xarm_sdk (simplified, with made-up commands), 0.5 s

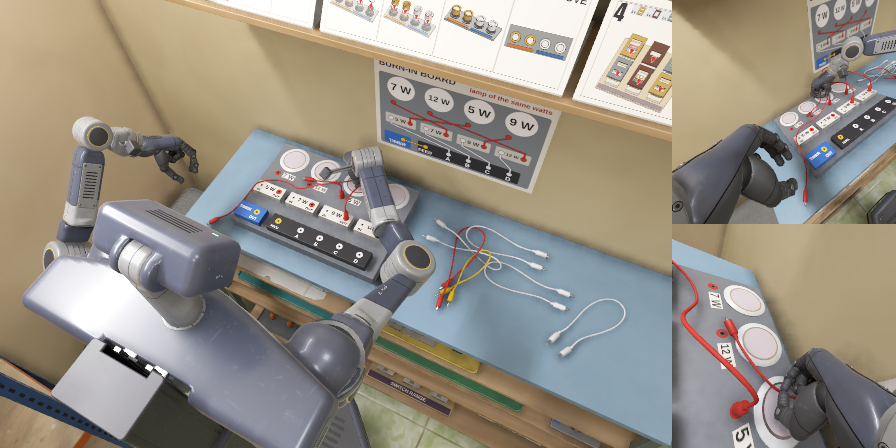R 661 61 36, 0 0 -100, 74 67 0, 0, tips 17 39 108, 19 52 109, 6 43 74, -10 40 66, -22 39 60. L 384 376 228, -7 -33 -94, -98 21 0, 24, tips 15 -27 125, 24 -67 125, 6 -66 125, -10 -40 66, -22 -39 59. Base. Camera -112 -419 1202, 44 33 -83, 47 -88 -9
right.set_servo_cartesian([661.3, 60.9, 35.7, 179.8, 0.1, 132.0])
right.set_gripper_position(0)
right.move_thumb(17.1, 38.5, 107.9)
right.move_index(18.9, 51.9, 108.9)
right.move_middle(6.3, 43.3, 73.7)
right.move_ring(-9.7, 40.0, 65.9)
right.move_little(-21.7, 39.1, 59.7)
left.set_servo_cartesian([383.5, 376.2, 227.9, 179.9, -20.0, -101.9])
left.set_gripper_position(216)
left.move_thumb(14.6, -26.9, 124.7)
left.move_index(24.0, -66.7, 125.4)
left.move_middle(6.3, -66.0, 125.0)
left.move_ring(-10.0, -40.3, 66.0)
left.move_little(-21.6, -38.9, 59.5)
base.move(0.0, 0.0, 0.0)

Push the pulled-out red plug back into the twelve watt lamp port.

right.set_servo_cartesian([661.9, 60.8, 60.1, 179.8, 0.1, 132.0])
right.move_thumb(18.0, 47.6, 102.1)
right.move_index(20.9, 43.4, 102.9)
right.move_middle(6.3, 43.4, 68.5)
right.move_ring(-9.7, 40.0, 60.9)
right.move_little(-20.4, 39.7, 55.1)
left.set_servo_cartesian([383.8, 376.0, 227.9, 179.9, -20.0, -101.9])
left.move_thumb(14.7, -27.0, 124.7)
left.move_index(23.9, -66.9, 125.1)
left.move_middle(6.3, -66.1, 125.0)
left.move_ring(-10.0, -40.2, 65.6)
left.move_little(-21.1, -39.2, 59.5)
